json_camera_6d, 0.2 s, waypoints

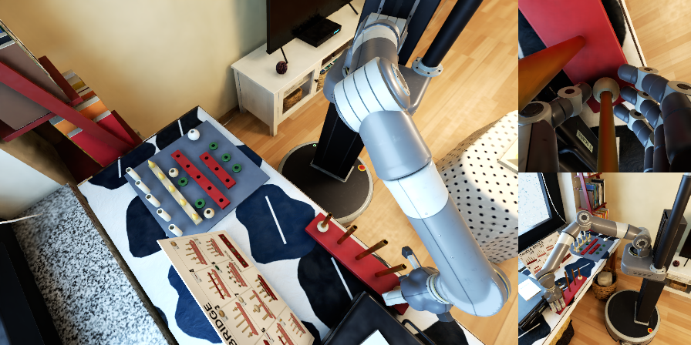R 407 344 681, 4 49 87, 97 -24 9, 38, tips 0 -30 176, 30 25 177, 0 31 179, -30 25 177. Base. Camera 831, -4 -50 -87
{"arm": {"position": [0.407, 0.344, 0.681], "rotation": [-0.250, -0.837, 0.487, 0.967, -0.237, 0.089], "gripper": 0.038, "thumb": [0.000, -0.030, 0.176], "index": [0.030, 0.025, 0.177], "middle": [0.000, 0.031, 0.179], "ring": [-0.030, 0.025, 0.177]}, "base": [0.000, 0.000, 0.000]}

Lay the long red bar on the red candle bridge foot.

{"arm": {"position": [0.407, 0.343, 0.680], "rotation": [-0.250, -0.836, 0.488, 0.967, -0.237, 0.089], "gripper": 0.046, "thumb": [0.000, -0.036, 0.175], "index": [0.030, 0.032, 0.177], "middle": [0.000, 0.035, 0.178], "ring": [-0.030, 0.032, 0.177]}, "base": [0.000, 0.000, 0.000]}
